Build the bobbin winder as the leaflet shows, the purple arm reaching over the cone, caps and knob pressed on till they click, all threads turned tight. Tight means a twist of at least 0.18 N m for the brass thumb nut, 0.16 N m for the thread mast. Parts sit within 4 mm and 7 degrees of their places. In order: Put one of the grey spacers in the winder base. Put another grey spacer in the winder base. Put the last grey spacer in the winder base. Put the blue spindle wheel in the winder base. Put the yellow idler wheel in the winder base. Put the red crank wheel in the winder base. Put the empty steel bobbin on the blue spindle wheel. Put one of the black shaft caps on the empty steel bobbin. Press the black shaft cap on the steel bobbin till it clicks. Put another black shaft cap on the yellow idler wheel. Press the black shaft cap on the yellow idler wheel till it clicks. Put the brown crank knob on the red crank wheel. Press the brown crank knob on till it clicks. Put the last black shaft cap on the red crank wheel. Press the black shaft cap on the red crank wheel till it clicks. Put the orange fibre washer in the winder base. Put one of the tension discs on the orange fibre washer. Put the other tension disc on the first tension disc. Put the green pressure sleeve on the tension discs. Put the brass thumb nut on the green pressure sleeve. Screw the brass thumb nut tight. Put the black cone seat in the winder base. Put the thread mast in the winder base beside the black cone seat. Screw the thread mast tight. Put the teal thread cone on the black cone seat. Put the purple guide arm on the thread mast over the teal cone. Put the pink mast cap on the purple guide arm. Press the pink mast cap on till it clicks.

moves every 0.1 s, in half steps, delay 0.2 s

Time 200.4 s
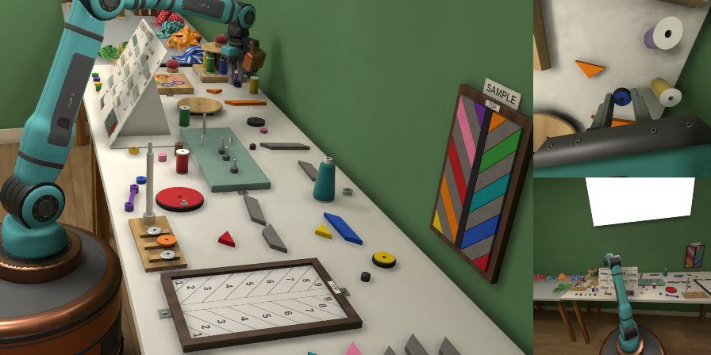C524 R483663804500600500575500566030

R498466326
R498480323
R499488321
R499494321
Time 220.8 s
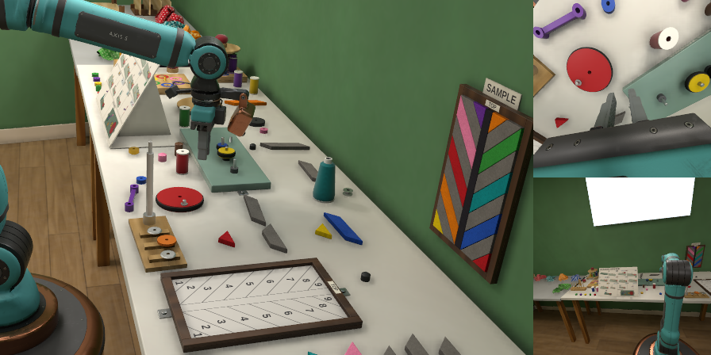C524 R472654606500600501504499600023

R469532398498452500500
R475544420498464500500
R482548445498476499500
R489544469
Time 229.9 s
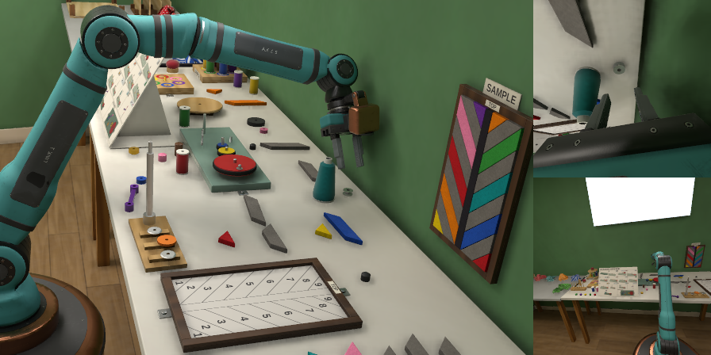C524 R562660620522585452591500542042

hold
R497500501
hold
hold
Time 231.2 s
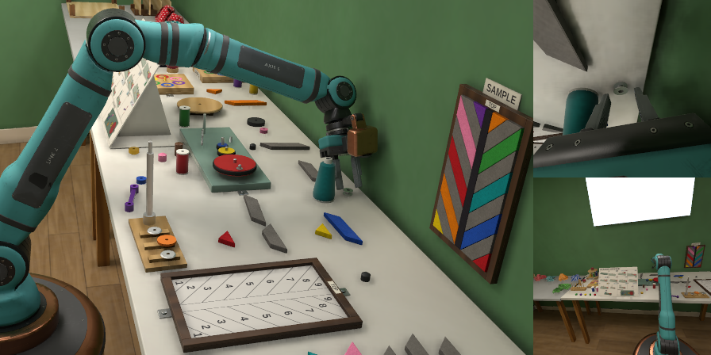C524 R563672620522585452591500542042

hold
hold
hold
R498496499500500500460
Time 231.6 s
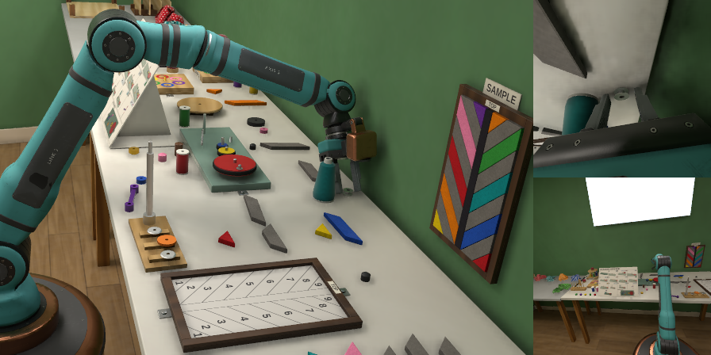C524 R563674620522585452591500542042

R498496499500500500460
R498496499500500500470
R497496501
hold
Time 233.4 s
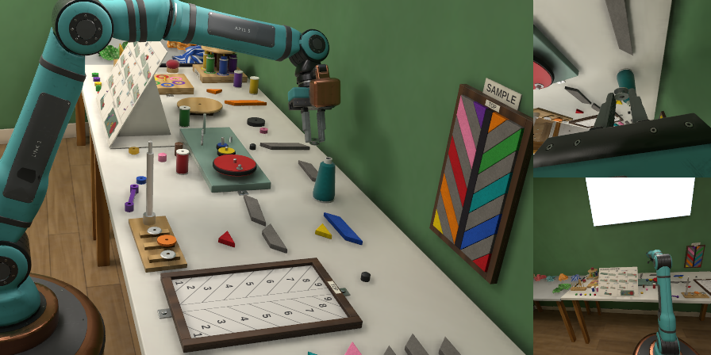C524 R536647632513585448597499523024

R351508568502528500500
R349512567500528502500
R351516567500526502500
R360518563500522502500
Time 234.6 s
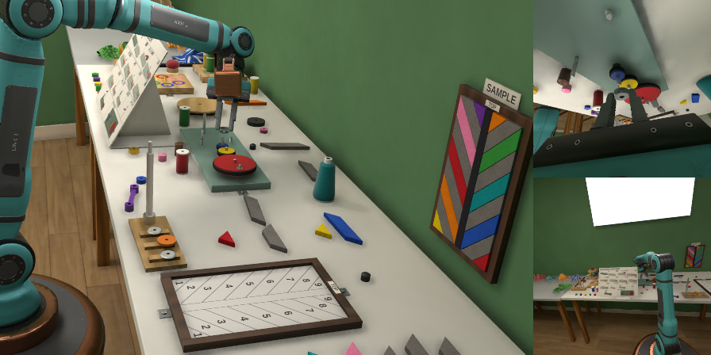C524 R482655657496585447600500493024

R498498500
hold
hold
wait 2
R500498498
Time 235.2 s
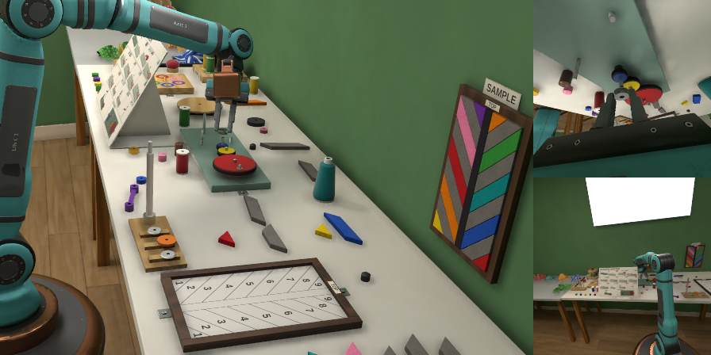C524 R481655657496585447600500493024

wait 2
R500502498
R502506496
R502512496
R500516498
R498516498
R498512500
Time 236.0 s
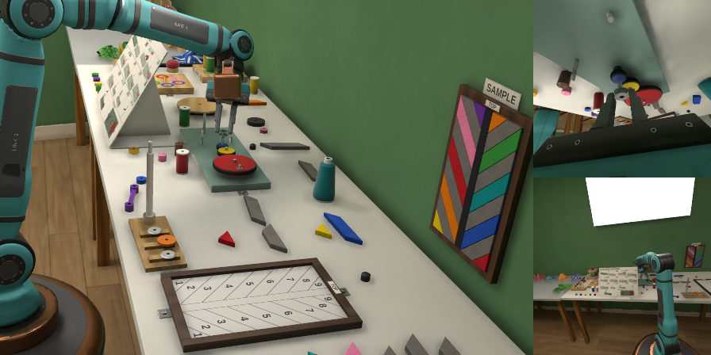C524 R482656657496585447600500493024

R498508498
R500506498
hold
hold
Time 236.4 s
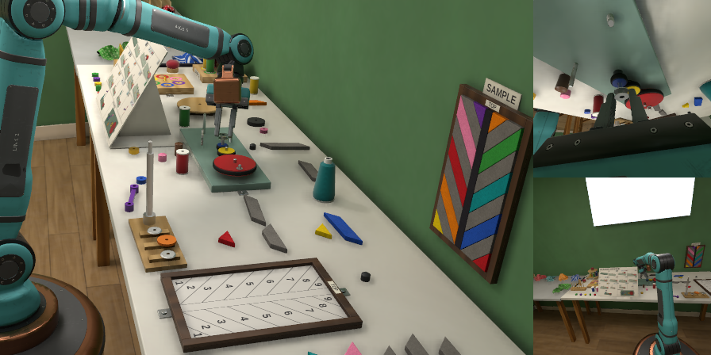C524 R482659657496585447600500493024

hold
R500508498
R500516498
R500518498
R500516498
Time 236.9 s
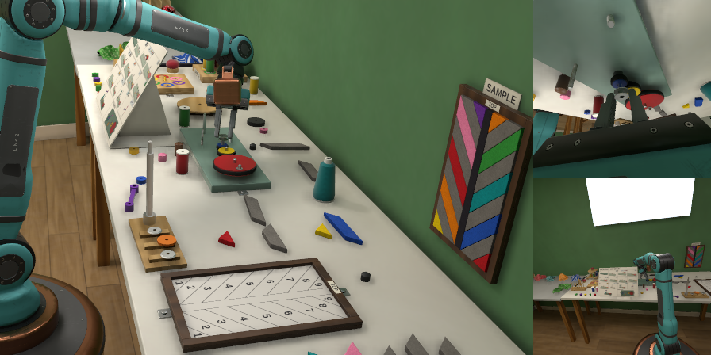C524 R482659657496585447600500493024

R500510498
R500506498
hold
R500500498
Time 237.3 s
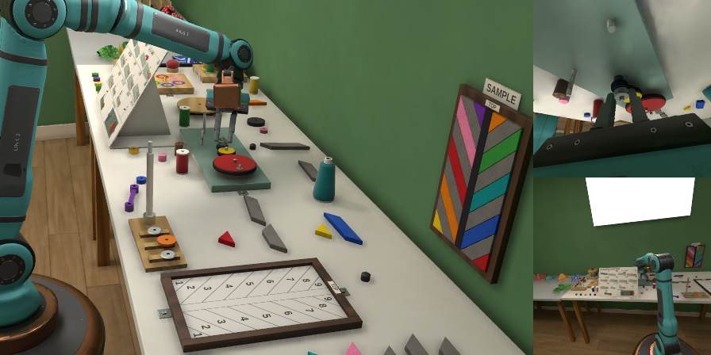C524 R482662657496585447600500493024

hold
hold
R500500498500500500510
R500500498500500500509
hold
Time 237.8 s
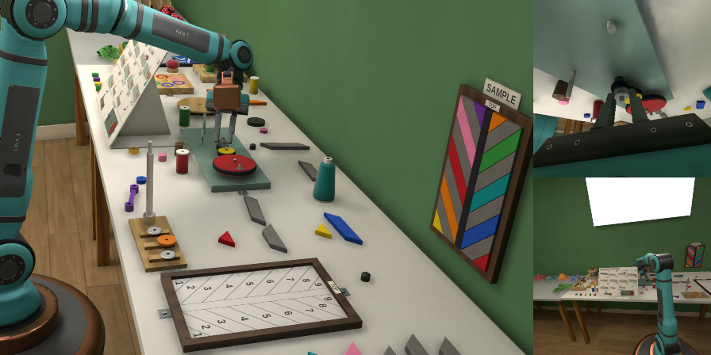C524 R482663657496585447600500493024

hold
R498490498
R498478498
R502462502502494498500
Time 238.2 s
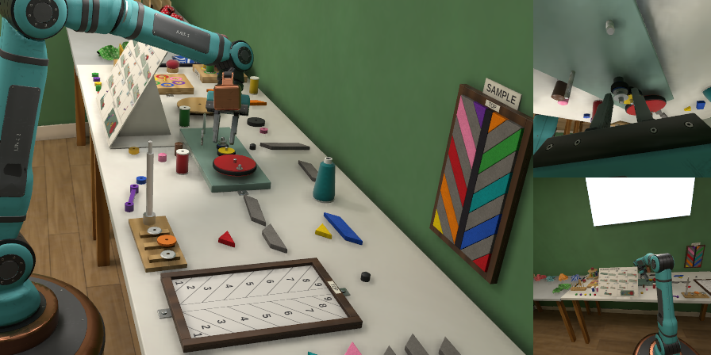C524 R482663657496585447600500493033

R506446506506482498500
R516442518512462500500
R530450530518440502500
R540464542522424503500
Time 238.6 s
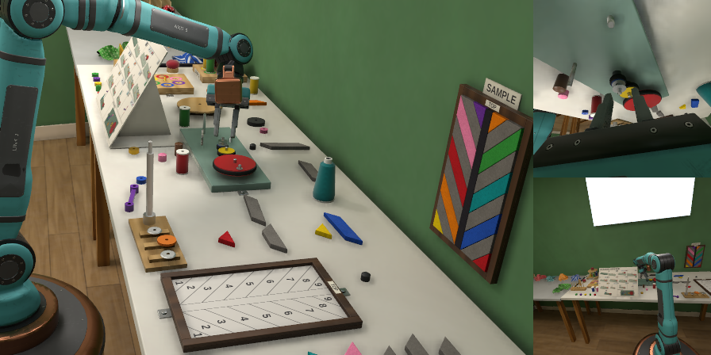C524 R483658657499586448600500498033

R543478549523414505500
R543488550523410508503
R539494549524408511500
R537498549522408514500
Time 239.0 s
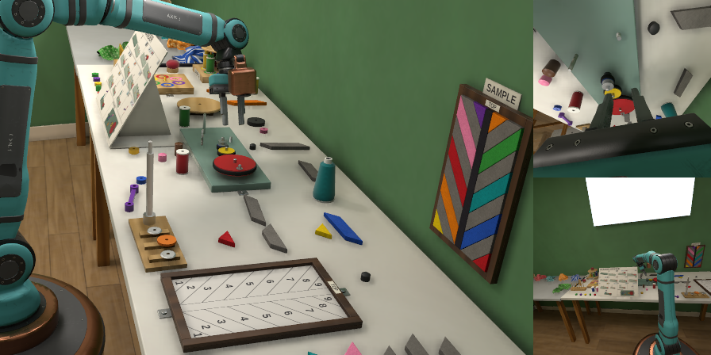C524 R489652664515591462592500538034

R535500547520408517500
R533504547518408519500
R530510545514408522500
R528516544511408524500
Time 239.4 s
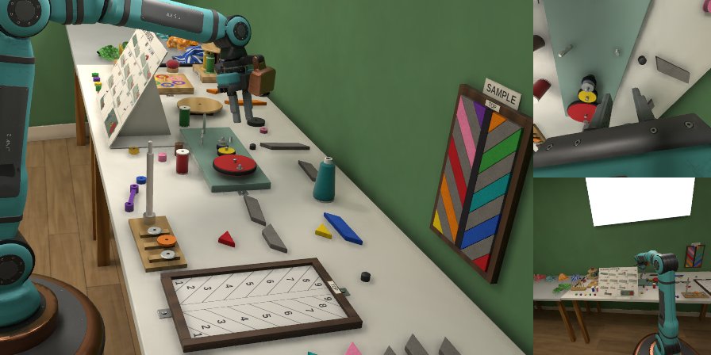C524 R495652672522596482562501579036

R524524541508408525500
R523532537506412523500
R518538529503418524500
R512544521501430520500
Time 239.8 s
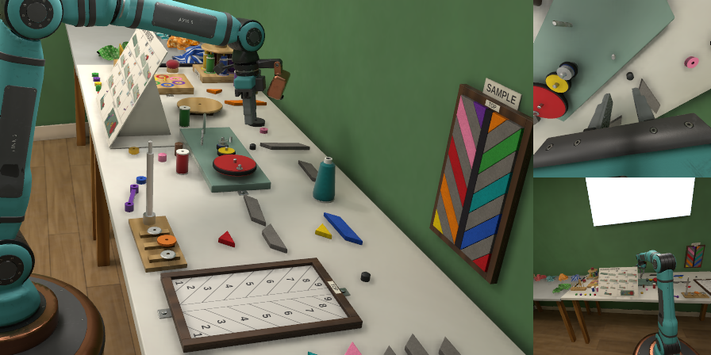C524 R499655679513599497515501599036

R505544514499442516500
R503540506499458510500
R500532502499476506500
R500524500
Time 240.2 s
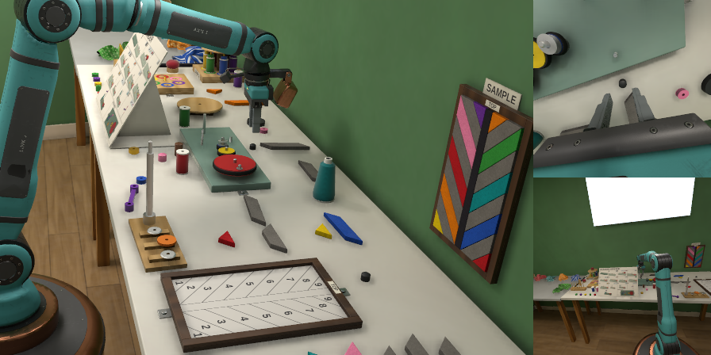C524 R502662683502600500476500597036

hold
hold
R498498499
hold
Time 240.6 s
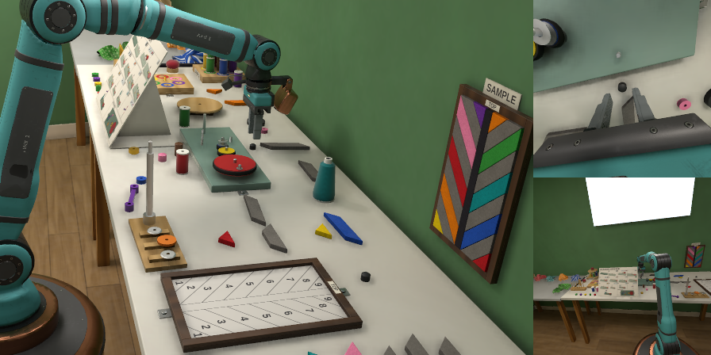C524 R502666683500600500469500595036

hold
R498504499
R498512499
R496522499500498500500
R496528499
R496532499
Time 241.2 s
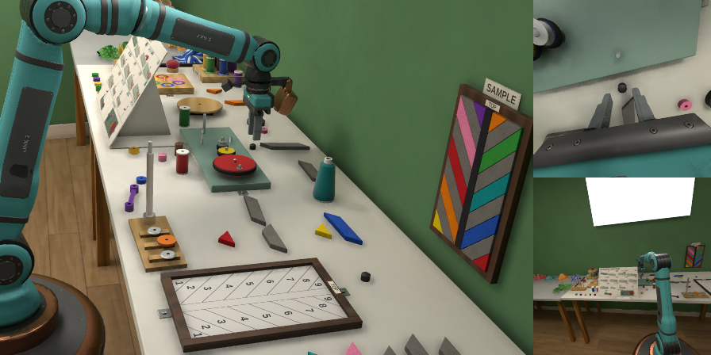C524 R502667683500600500469500595036

R498532499
R498526499
R498518499
hold
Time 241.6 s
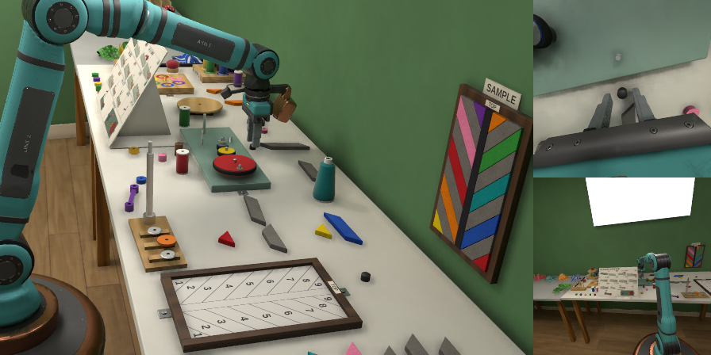C524 R502673683500600500468500595036

hold
hold
R498498499500500500464
hold
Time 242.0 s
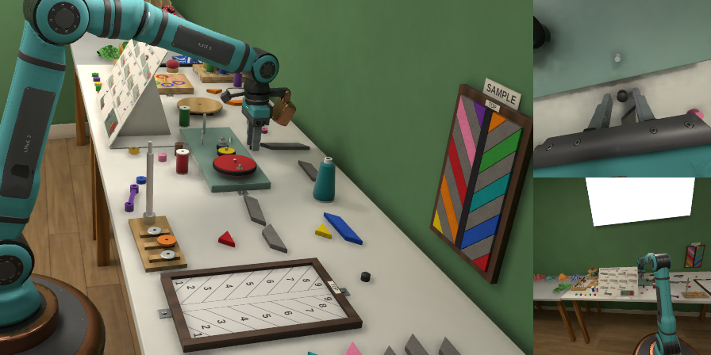C524 R502675683500600500468500595036

hold
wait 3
R498488499
R498474499
R498448499
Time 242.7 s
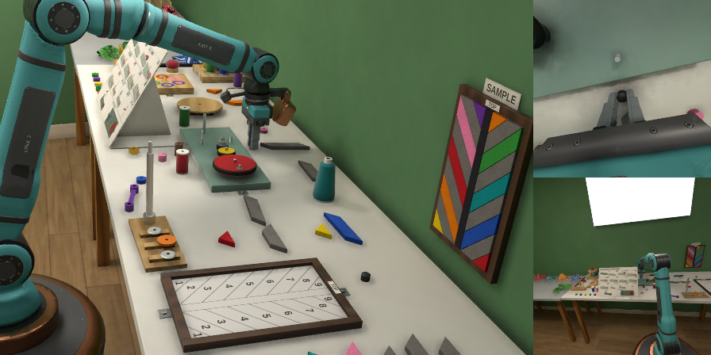C524 R502675683500600500468500595017

R496422494
R483398482
R470386463
R448402436
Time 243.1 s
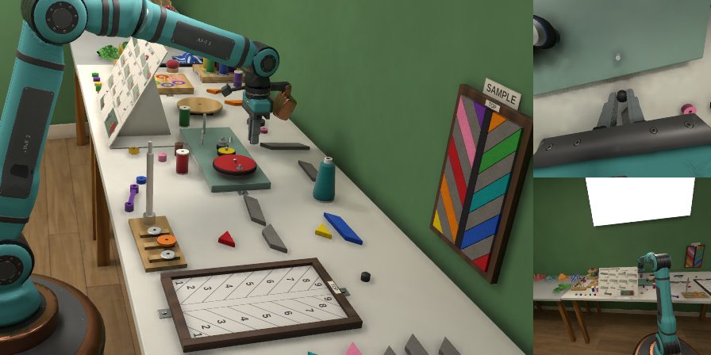C524 R501669683500600500468500595017

R430428413
R421462404
R423486404
R435506419
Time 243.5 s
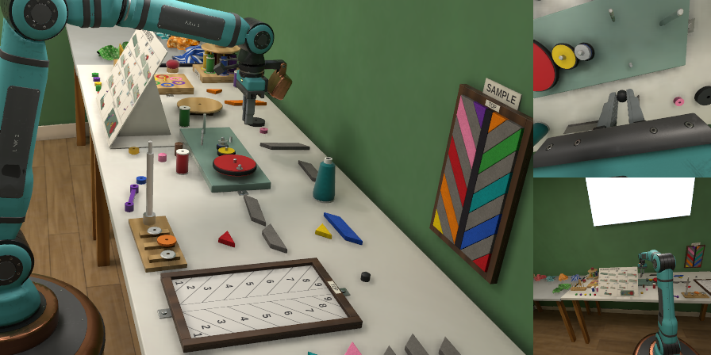C524 R495653675500600500468500595017

R448518436
R465522459
R480520477
R491514490
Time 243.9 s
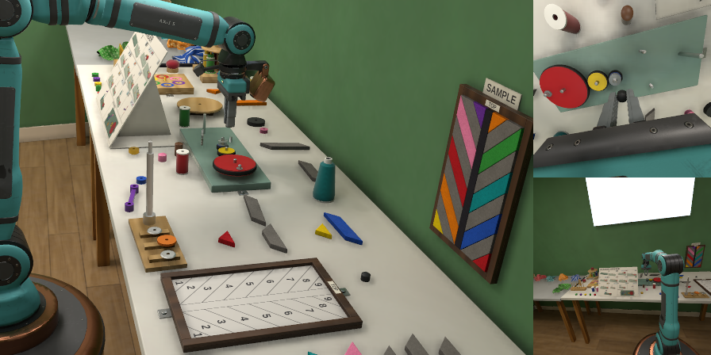C524 R484652661500600500468500595017

hold
hold
hold
R498504499
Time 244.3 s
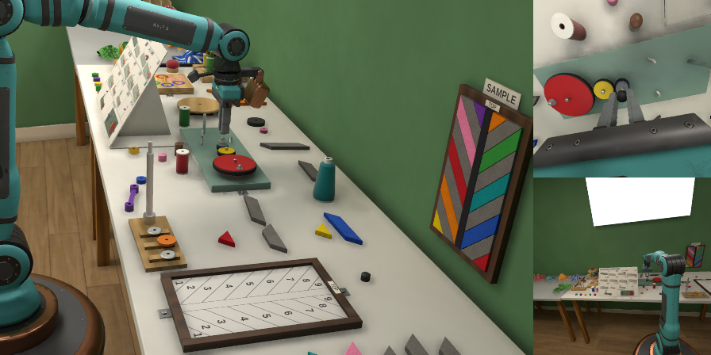C524 R482655658500600500468500595017

R498510499502500501500
R498516499
R498518499
R498518499
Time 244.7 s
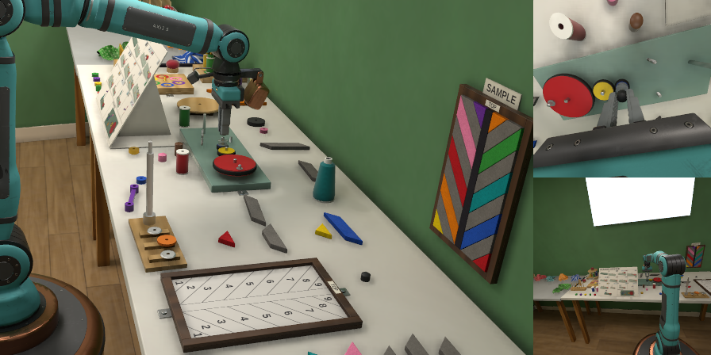C524 R481657658500600500468500595017

R498514499
R498512499
R498508499
hold
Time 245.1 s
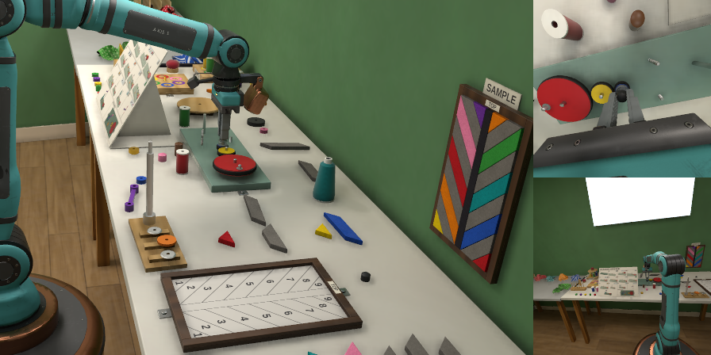C524 R481660658500600501468499595017

hold
R498502499500500500510
R498502499500500500509
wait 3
R498502499
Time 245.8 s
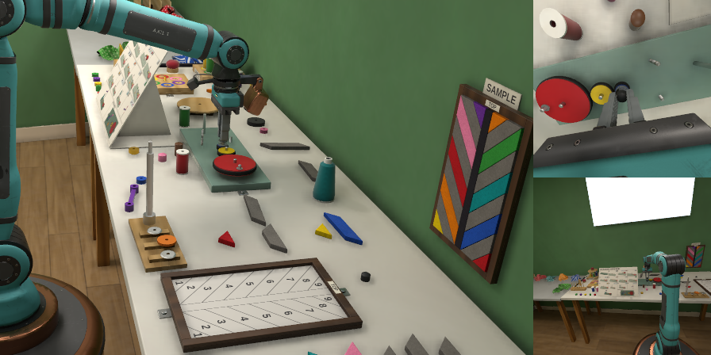C524 R481660658500600501468499595017

R498496499
R498488499
R498480499
R498474499
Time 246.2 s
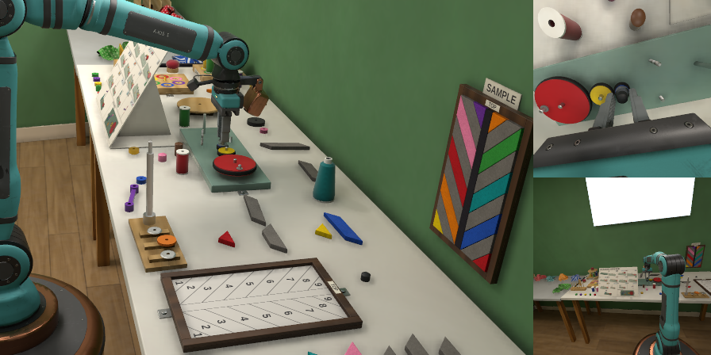C524 R481661658500600501468499595026

R498472499
R498478499
hold
hold
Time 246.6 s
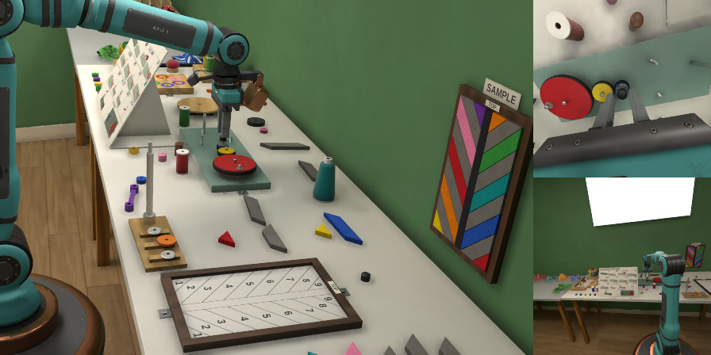C524 R481657658500600501468499595026

hold
R498498499500500500474
hold
hold
hold
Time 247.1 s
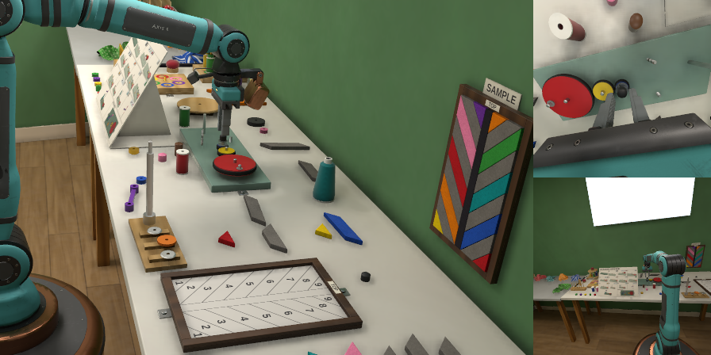C524 R481656658500600501468499595020

R498500499
R498506499
R498514499
R498522499
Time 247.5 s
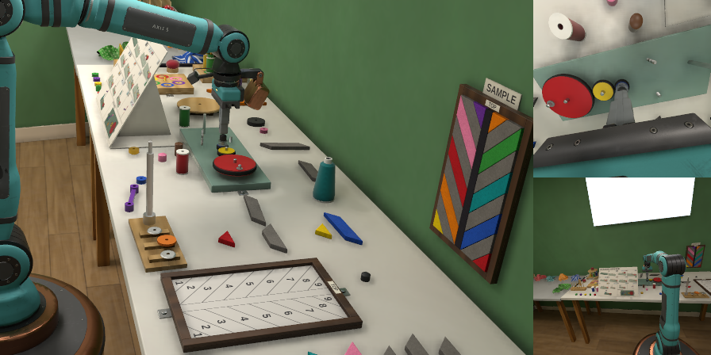C524 R481656658500600501468499595000

R498524499
R500532500
R500536500
R500540500
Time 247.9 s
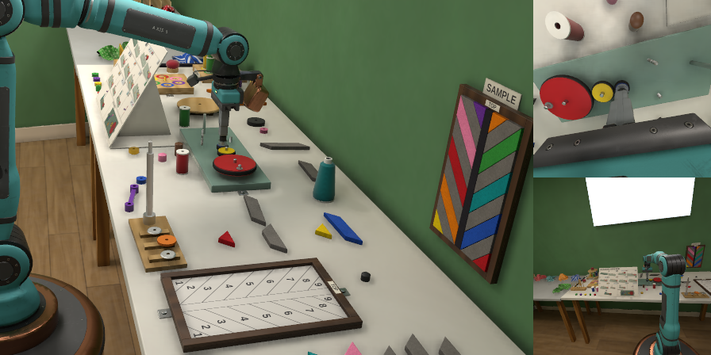C524 R481658658500600501468499595000

R500544500
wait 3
R500530500
R501514498
R505488491499502502500
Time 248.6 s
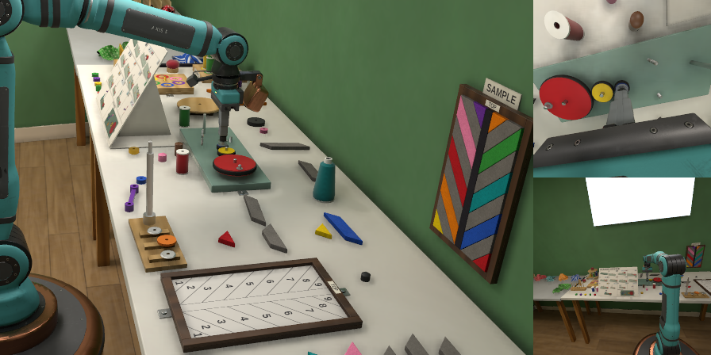C524 R481658658501600501468499595000

R515462475499504502500
R536450438500506500500
R553448402500510500500
R571466371500514500500
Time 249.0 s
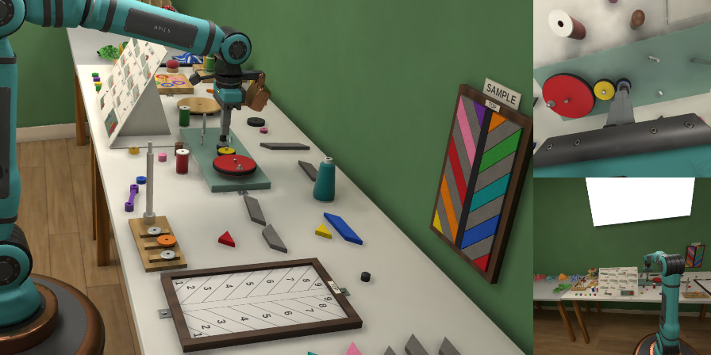C524 R483656656499600501469499595000

R581482357498516499500
R585494354498518499500
R586498351498520500535
R586502352498522500500
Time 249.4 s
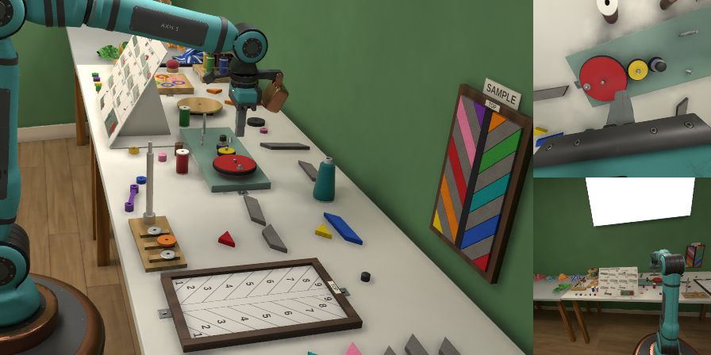C524 R494650637499600501476499597000

R585500350498524500500
R586502350498526500500
R585502352498526498500
R585502352498526498500
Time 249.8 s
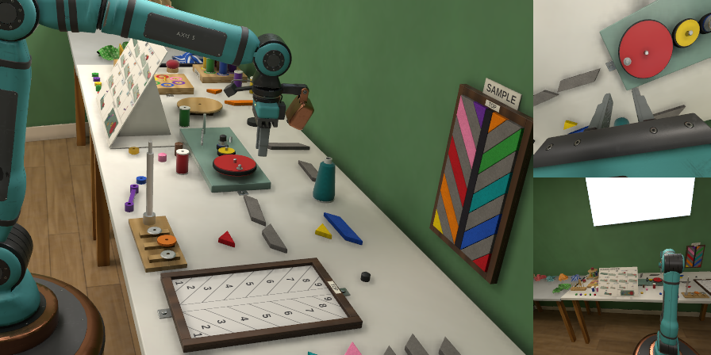C524 R508651613499600501488499599035

R585502353498526498500
R586502352498526500500
R586502353498524500500
R585502354498524500500
